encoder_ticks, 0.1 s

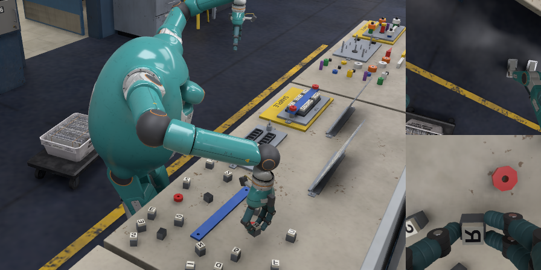R joints 71 96 -71 91 101 -76 -37, 427 -515 66, -1 -1 -100, 67 74 -1, 21, tips 0 -20 145, 12 18 146, -12 18 147. L joints -25 93 62 106 -76 114 -73, 276 516 248, 1 0 -100, 3 -100 0, 126, tips 0 75 145, 12 -74 147, -12 -74 147. Torso joints 471. Base. Camera 375 -1540 954, -10 86 -51, 99 14 4
2854,3138,1240,3079,3194,1179,1629,21,0,-20,145,12,18,146,-12,18,147,1766,3110,2755,3258,1182,3341,1222,126,0,75,145,12,-74,147,-12,-74,147,471,0,0,2048

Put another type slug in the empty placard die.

2885,3132,1263,3157,3182,1142,1763,6,0,-10,142,12,12,144,-12,11,144,1766,3111,2754,3258,1182,3340,1222,126,0,75,145,12,-74,147,-12,-74,147,471,0,0,2048
